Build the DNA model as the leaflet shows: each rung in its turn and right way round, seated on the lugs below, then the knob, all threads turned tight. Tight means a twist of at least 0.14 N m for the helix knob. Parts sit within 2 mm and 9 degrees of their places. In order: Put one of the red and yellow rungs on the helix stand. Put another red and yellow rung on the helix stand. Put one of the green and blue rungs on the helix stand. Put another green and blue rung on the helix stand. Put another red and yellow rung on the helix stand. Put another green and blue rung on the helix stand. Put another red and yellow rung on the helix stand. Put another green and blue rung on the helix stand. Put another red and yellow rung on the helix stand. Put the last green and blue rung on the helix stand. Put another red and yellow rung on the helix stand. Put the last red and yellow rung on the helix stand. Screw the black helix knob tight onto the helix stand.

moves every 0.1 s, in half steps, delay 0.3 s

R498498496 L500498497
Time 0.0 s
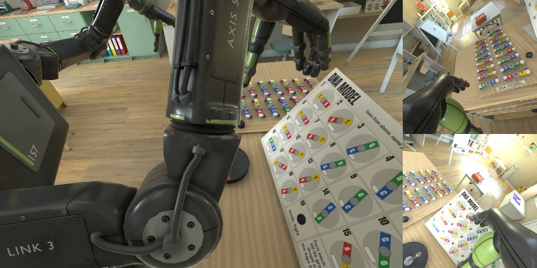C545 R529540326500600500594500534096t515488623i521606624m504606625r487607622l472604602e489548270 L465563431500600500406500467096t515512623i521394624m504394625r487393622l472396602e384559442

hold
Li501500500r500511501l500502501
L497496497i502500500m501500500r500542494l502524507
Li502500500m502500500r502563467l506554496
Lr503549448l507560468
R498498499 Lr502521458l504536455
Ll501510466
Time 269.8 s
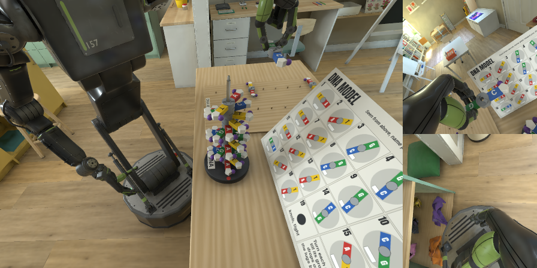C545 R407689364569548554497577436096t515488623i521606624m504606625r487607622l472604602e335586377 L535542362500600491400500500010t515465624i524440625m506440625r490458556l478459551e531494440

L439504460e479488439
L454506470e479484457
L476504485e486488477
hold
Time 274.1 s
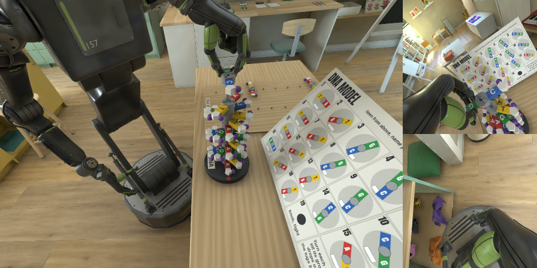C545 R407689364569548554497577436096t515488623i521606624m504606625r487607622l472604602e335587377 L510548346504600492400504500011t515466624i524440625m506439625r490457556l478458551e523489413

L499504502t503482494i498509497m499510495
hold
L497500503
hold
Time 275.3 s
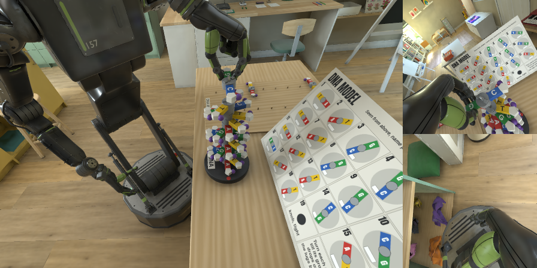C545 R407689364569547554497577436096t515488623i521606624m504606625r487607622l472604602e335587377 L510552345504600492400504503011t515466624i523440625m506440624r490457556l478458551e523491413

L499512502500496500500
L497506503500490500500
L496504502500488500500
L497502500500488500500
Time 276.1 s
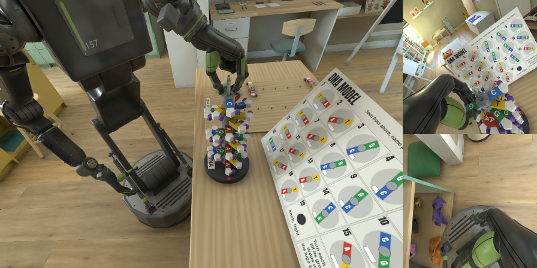C545 R407689364569547554497577436096t515488623i521606624m504606625r487607622l472604602e335587377 L510559345505600493400505499011t515466624i523440625m506440624r490457556l478458551e523494410

hold
hold
Lt501486496i499507498m500506498
Lt500495499i500502499m500502499
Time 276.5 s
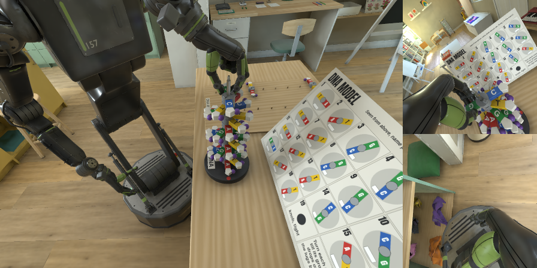C545 R407689364569547554497577436096t515488623i521606624m504606625r487607622l472604602e335587377 L510559346505600492400505503011t515466624i523440625m506440624r490457556l478458551e524494411

Lt500501500i500499500m500499500
Lt500503500i500497500m500497500
hold
hold
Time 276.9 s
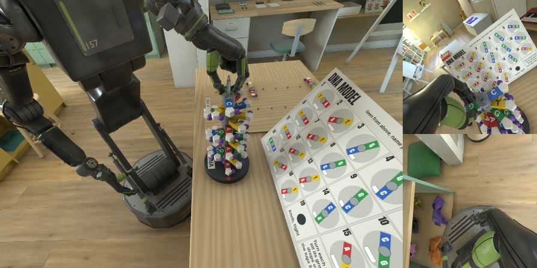C545 R407689364569547554497577436096t515488623i521606624m504606625r487607622l472604602e335587377 L510559346505600492400505504013t515467624i524439625m506439625r490457556l478458551e524494412

L499496502t500505500i500494500m500495500r500502502l501501502
L499480504t500506500r500501504l500501503
L499460510m500496500r500503505l501502505
L500448527t500503500r500501506l500501503
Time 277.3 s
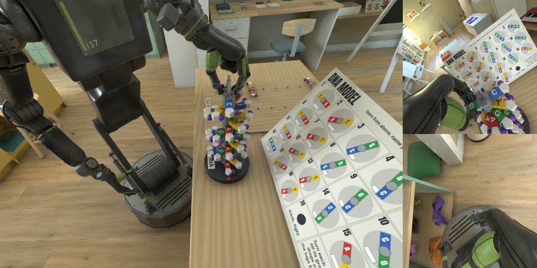C545 R407689364569547554497577436096t515488623i521606624m504606625r487607622l472604602e335587377 L510559346505600492400505503018t515469624i524437625m506436625r490457556l478458551e524494412

L505448546m500499501l500500503e505470549
L521464567r500499503l500500502e515480574
L542484579499498502500r500500502e523500592
L561510580r500500502l501500501e526520597
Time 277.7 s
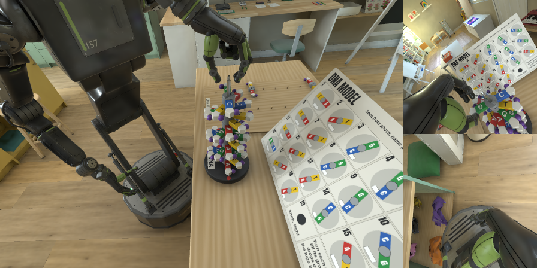C545 R407689364569547554497577436096t515488623i521606624m504606625r487607622l472604602e335587377 L510551349505600492400505504028t515475624i524431625m506432625r490460562l478460556e524491415

L570530572l501500501e523532595
L572540566502498501500r500500501
L572540563l500501501
L572540563
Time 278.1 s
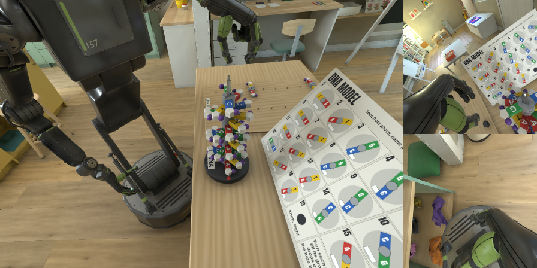C545 R407689364569548554497577436096t515488623i521606624m504606625r487607622l472604602e335587377 L520550365504600491400504503029t515475624i524431625m506431626r490460565l478460558e529490433

L572542563
L571542565e492540586
L571540565500498500500e486536580
L572538563e481536576
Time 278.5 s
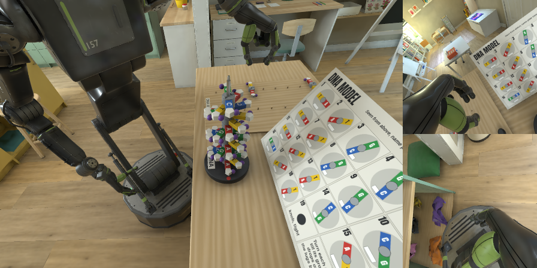C545 R407689364569548554497577436096t515488623i521606624m504606625r487607622l472604602e335587377 L536559379503600492400503502029t515475624i524431625m506431626r490460566l478461559e532500453

L572540563500498500500
L572540563
L572540563
L572540563500498500500
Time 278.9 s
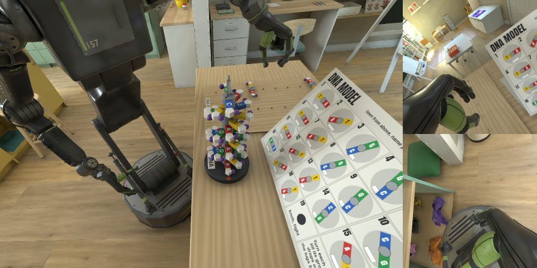C545 R407689364569548554497577436096t515488623i521606624m504606625r487607622l472604602e335587377 L554569394502600492400503501029t515475624i524431625m506431626r490460566l478461559e528510474

L571540562
L571540562
L571538562
L571538562500498500500
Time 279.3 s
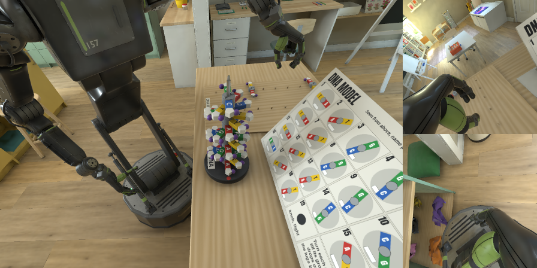C545 R407689364569548554497577436096t515488623i521606624m504606625r487607622l472604602e335587377 L568577406502600492400502500029t515475624i524431625m506431626r490460566l478461559e524516483

L569538563
L571538562
L571540562500498500500
L569540561
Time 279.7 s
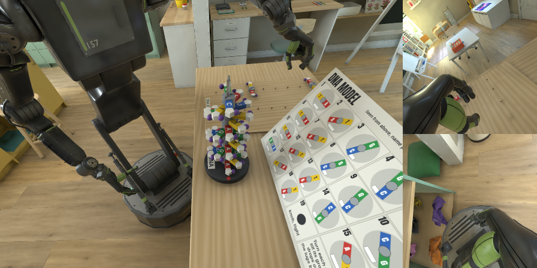C545 R407689364569548554497577436096t515488623i521606624m504606625r487607622l472604602e335587377 L584586419501600492400501500029t515475624i524431625m506431626r490460566l478461559e521520488

L569540561
L568540559
L565542557500498500500
L557542547
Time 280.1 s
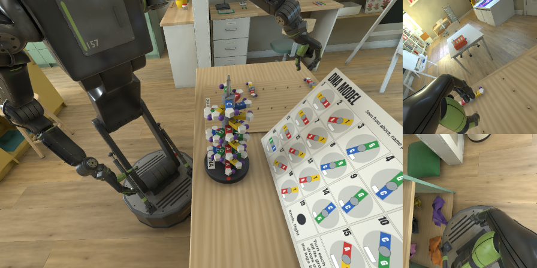C545 R407689364569548554497577436096t515488623i521606624m504606625r487607622l472604602e335587377 L599595433500600491400500499029t515475624i524431625m506431626r490460566l478461559e522521487

L548540539
L537534530
L525526520
L513512509
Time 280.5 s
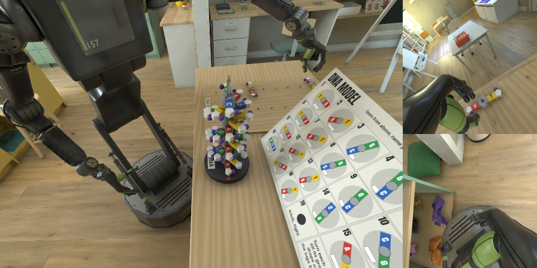C545 R407689364569548554497577436096t515488623i521606624m504606625r487607622l472604602e335587377 L614606446500600491400500498029t515475624i524431625m506431626r490460566l478461559e527524478

hold
hold
L497498497
L497502497
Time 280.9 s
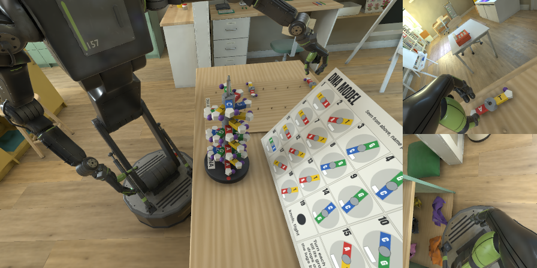C545 R407689364569548554497577436096t515488623i521606624m504606625r487607622l472604602e335587377 L618610449500600491400500498029t515475624i524431625m506431626r490460566l478461559e529527474

L498518496
L498532493500502500500
L499534492
L500530494
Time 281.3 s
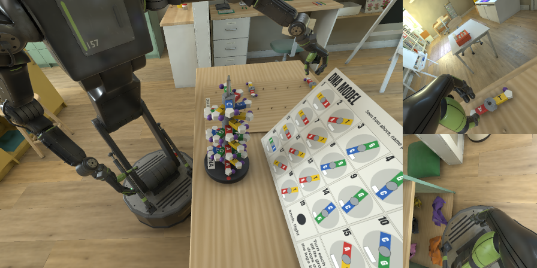C545 R407689364569548554497577436096t515488623i521606624m504606625r487607622l472604602e335587377 L618611449500600491400500498029t515475624i524431625m506431626r490460566l478461559e529527474

L498526496
L498520499
L497510500
hold
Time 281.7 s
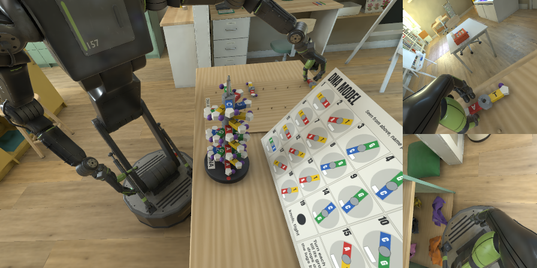C545 R407689364569548554497577436096t515488623i521606624m504606625r487607622l472604602e335587377 L618618448500600491400500499029t515475624i524431625m506431626r490460566l478461559e530531470

Lm500499500
Lt500495500i500506500m500506500
Lt500489500i500512500m500512500
Lt500489500i500508500
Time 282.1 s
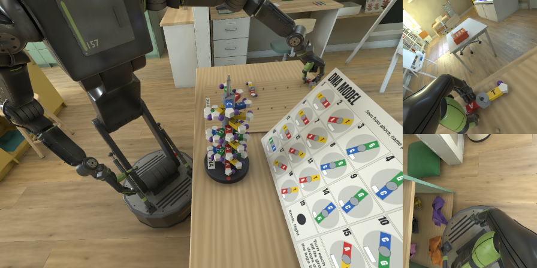C545 R407689364569548554497577436096t515488623i521606624m504606625r487607622l472604602e335587377 L618621448500600491400500499029t515475624i524431625m506431625r490460566l478461559e530534469

Lt501495499i500503499m500502499l501500500
Lt501488496i499505497m500504497r500500497l501500498
Lt502481493i498510497m500508496
L500496497t502481493i498510497m499509496r500500497l501500497
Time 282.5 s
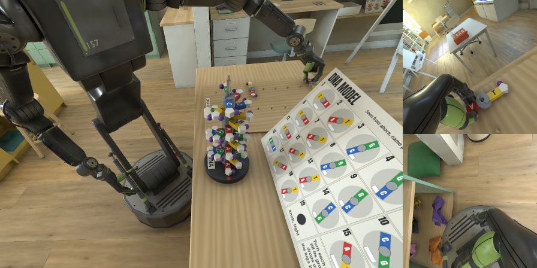C545 R407689364569548554497577436096t515488623i521606624m504606625r487607622l472604602e335587377 L618620448500600491400500499013t515468625i524440626m506440626r490460566l478461559e530534469

L500480497i498511496m499510496r500500497
L497460497l501500498
L491440492500504500500r500500497l500500498
L483428483500510500500t502481493l500500498e488452538
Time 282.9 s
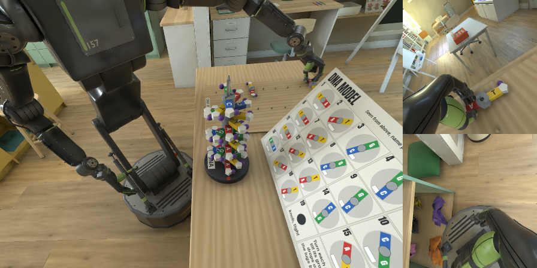C545 R407689364569548554497577436096t515488623i521606624m504606625r487607622l472604602e335587377 L618620448500600491400500499011t515466624i523440625m506440625r490460562l479461556e530533469

L471434469500522500500r500499497l500500498e482460542
L459448456500532500500
L454456449502538501500r500499498l500499498
L454458446500538500500
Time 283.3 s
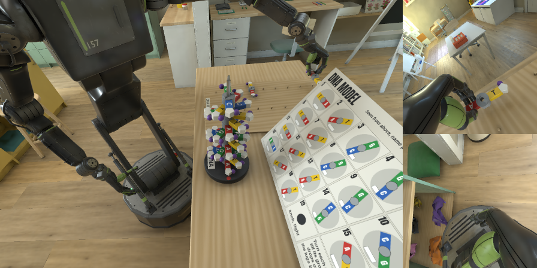C545 R407689364569548554497577436096t515488623i521606624m504606625r487607622l472604602e335587377 L615606444500600491400500507010t515466624i523440625m506440625r490460559l479461553e528524477

L452460445499538502500
L451462444499538502500i499510497r500499499l500499499
L452460442500540500500
L451460444500538500500
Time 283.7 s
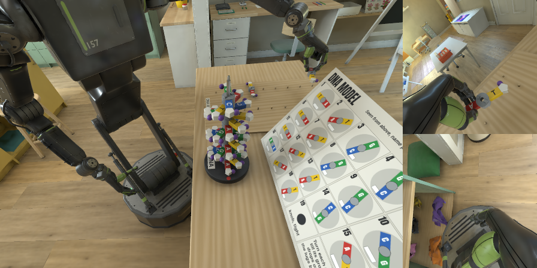C545 R407689364569548554497577436096t515488623i521606624m504606625r487607622l472604602e335587377 L606599435498600492405501531010t515466624i523440625m506440625r490459557l478460552e525522483

L451460444499538502500m500509496r499499499l500499500
L452460445500538503500
L454460444502538501500
L452460442500538500500
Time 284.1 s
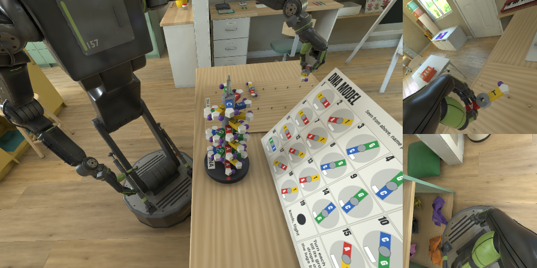C545 R407689364569548554497577436096t515488623i521606624m504606625r487607622l472604602e335587377 L595591423496600493418501557010t515466624i524441625m506440625r490458556l478459551e522522487

L451462444499538502500
L452462445499538502500
L454460444500538500500e509488481
L452458442500538500500e511482478
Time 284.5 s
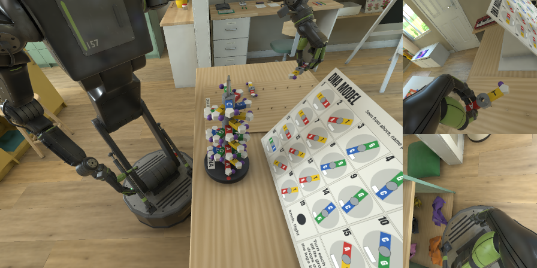C545 R407689364569548554497577436096t515488623i521606624m504606625r487607622l472604602e335587377 L585582412494600495437500578010t515466624i524441625m507440625r490458556l478458551e522521487

L449456440500538500500
L445456436502540501500
L440452432502538501500
L438450428499538502500
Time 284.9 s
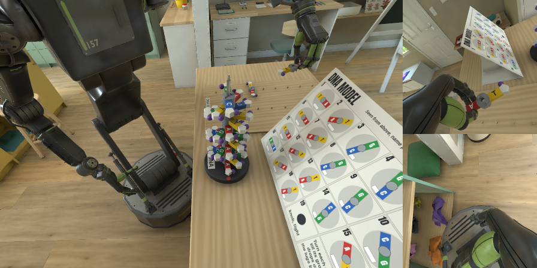C545 R407689364569548554497577436096t515488623i521606624m504606625r487607622l472604602e335586377 L575574400492600497462500592010t515466624i524441625m507440625r490458556l478458551e524518483

L437448426499538502500
L437448426500538500500
L434446426500538500500e519472442
L434448426500538500500
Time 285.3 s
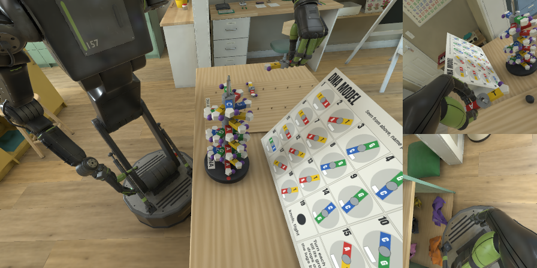C545 R407689364569548554497577436096t515488623i521606624m504606625r487607622l472604602e335587377 L562564386491600499490500599010t515466624i524441625m507440625r490458556l478458551e528515476

L437448426500538500500
L436448428500538500500
L434450426500538500500
L434452426499538502500e506472415
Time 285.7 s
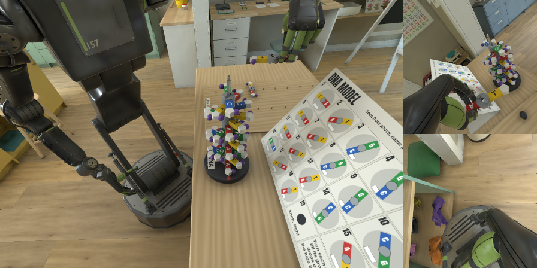C545 R407689364569548554497577436096t515488623i521606624m504606625r487607622l472604602e335587377 L548553371492600502519500598010t515466624i524441625m507440625r490458556l478458551e532510464

L433460425499538502500e501476411
L433468425500538500500e495480408
L434480426500536500500t503481493r500499500e491488407
L437486429500534500500e486492410
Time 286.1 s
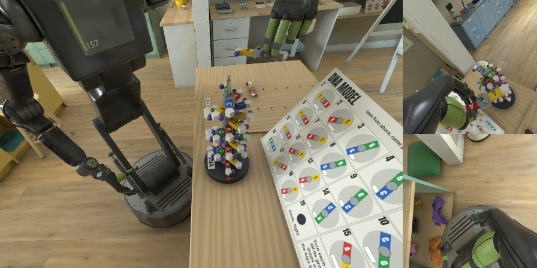C545 R407689364569548554497577436096t515488623i521606624m504606625r487607622l472604602e335587377 L535543355492600504546500589010t515466624i524441625m507440625r490458556l478458551e534505447

L439496433500534500500e481498409
L439502436500532500500e477502414
L450506445500526500500
L463506460500518500500
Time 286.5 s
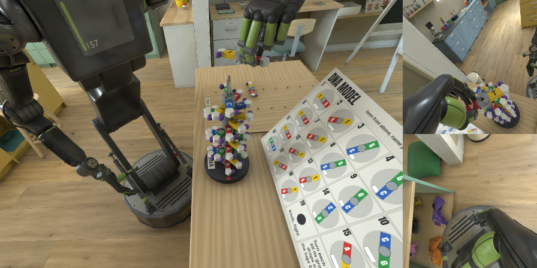C545 R407689364569548554497577436096t515488623i521606624m504606625r487607622l472604602e335587377 L521539340493600506568500573010t515466624i524441625m507440625r490457556l478458551e532502427

L480504480498510499500
hold
L499496504
hold
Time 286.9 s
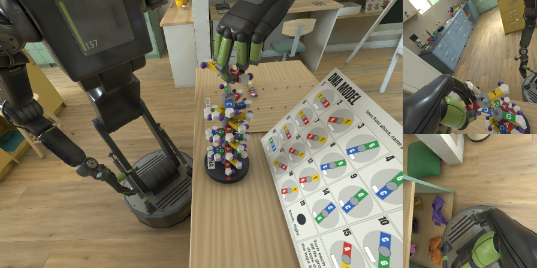C545 R407689364569547554497577436096t515488623i521606624m504606625r487607622l472604602e335587377 L511541329495600508580500560010t515466624i524441625m507440625r490457556l478458551e527503411

hold
hold
L500498503500500503500
L505500507
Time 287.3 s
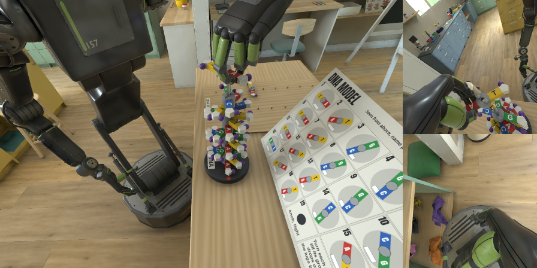C545 R407689364569548554497577436096t515488623i521606624m504606625r487607622l472604602e335587377 L511541329495600507580500560010t515466624i524441625m507440625r490457556l478458551e526503410

L506502511500500503500
L506502511
L506502511500502503500
L506502511500502503500
L506504508t503480493m499508497
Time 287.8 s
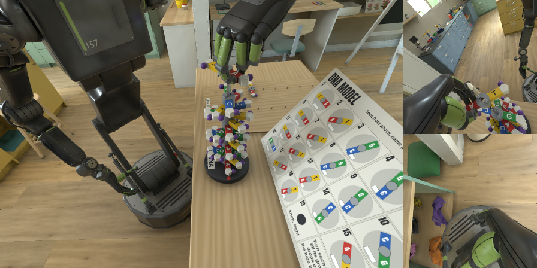C545 R407689364569548554497577436096t515488623i521606624m504606625r487607622l472604602e335587377 L512541330493600507580501560010t515466624i524441625m507440625r490457556l478458551e527504411

L505506507
L503506505
L502508504
L500508503
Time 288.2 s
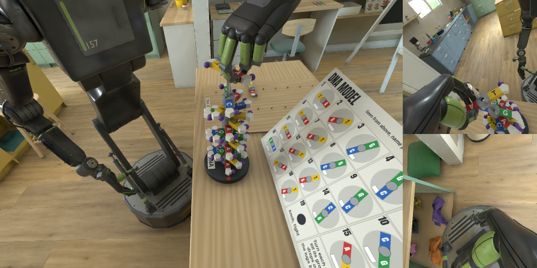C545 R407689364569548554497577436096t515488623i521606624m504606625r487607622l472604602e335587377 L513542331492599507581502559010t515466624i524441625m507440625r490457556l478458551e528505412

L499508502
L499506502
L500506500
L500504500t503481493i497511496
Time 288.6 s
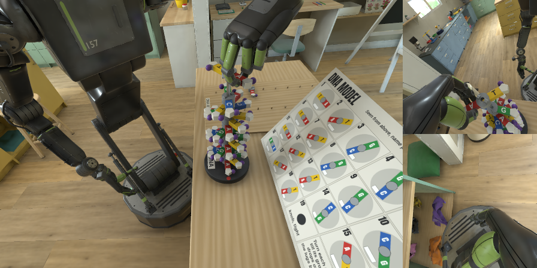C545 R407689364569548554497577436096t515488623i521606624m504606625r487607622l472604602e335587377 L514544332492599507581502559010t515466624i524440625m506440625r490457556l478458551e528506413

L500502500
L500500500
L499502502
L496502502
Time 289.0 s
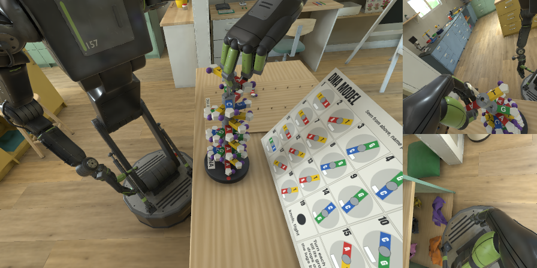C545 R407689364569548554497577436096t515488623i521606624m504606625r487607622l472604602e335587377 L514546332492599507581502559010t515466624i524440625m506440625r490457556l478458551e528507413

L496502502
L496502502
L497502500
L498500499
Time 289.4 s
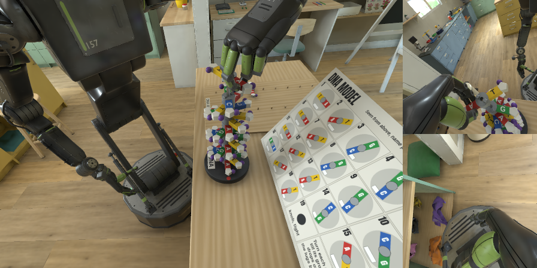C545 R407689364569548554497577436096t515488623i521606624m504606625r487607622l472604602e335587377 L514546332492599507581502559010t515466624i523440625m506440625r490457556l478458551e528508413

L502500501
L505502504e500494506
L506502505
L503502503
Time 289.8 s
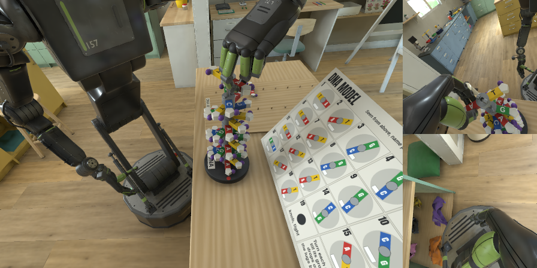C545 R407689364569548554497577436096t515488623i521606624m504606625r487607622l472604602e335587377 L514547332492599507581502559011t515466624i523440625m506440625r490457556l478458551e529508413

L497504500
L493502496
L494500498
L498502499
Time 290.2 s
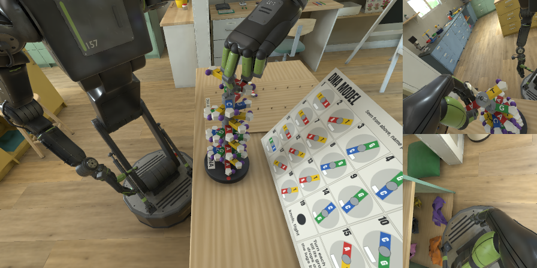C545 R407689364569547554497577436096t515488623i521606624m504606625r487607622l472604602e335587377 L514548332492599507581502559011t516466624i523440625m506440625r490457556l478458551e529507413

L500502500
L500502500
hold
hold
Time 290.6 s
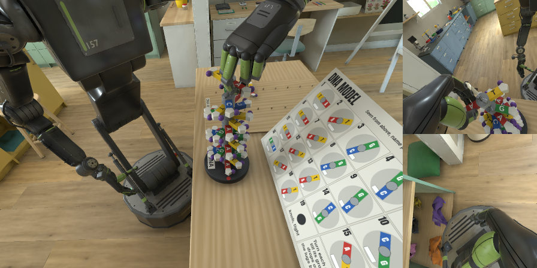C545 R407689364569548554497577436096t515488623i521606624m504606625r487607622l472604602e335587377 L514549332492599507581502559010t515466624i523440625m506440625r490457556l478458551e529508413

L500498500
hold
L500500500499500502500
L497510500499506502500
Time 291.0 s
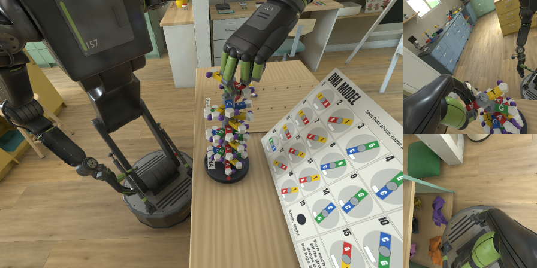C545 R407689364569548554497577436096t515488623i521606624m504606625r487607622l472604602e335587377 L514549332492599507581502559010t515466624i523440625m506440625r490457556l478458551e529508413

L497520500499510502500t501481493i499510496
L497522500499510502500
L497518500497508503500
L497514500499504502500
